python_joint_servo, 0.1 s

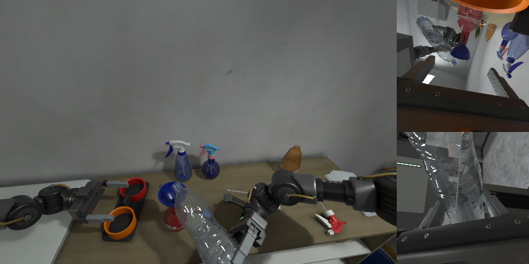R joints 75 29 -105 101 -34 66 -76, 297 -48 153, -84 54 -5, 24 28 -93, 77. L joints 67 70 -112 96 21 61 -114, 438 301 139, 8 -100 0, 100 8 0, 110. Torso joints 673. Camera 130 9 630, 83 8 -56, 10 -100 0
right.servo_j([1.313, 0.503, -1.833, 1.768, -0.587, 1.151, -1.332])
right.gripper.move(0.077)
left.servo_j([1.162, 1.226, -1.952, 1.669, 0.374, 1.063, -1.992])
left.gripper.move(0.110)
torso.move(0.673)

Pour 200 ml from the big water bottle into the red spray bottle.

right.servo_j([1.317, 0.532, -1.851, 1.805, -0.565, 1.124, -1.413])
right.gripper.move(0.071)
left.servo_j([1.252, 1.246, -1.983, 1.765, 0.270, 0.976, -2.036])
left.gripper.move(0.070)
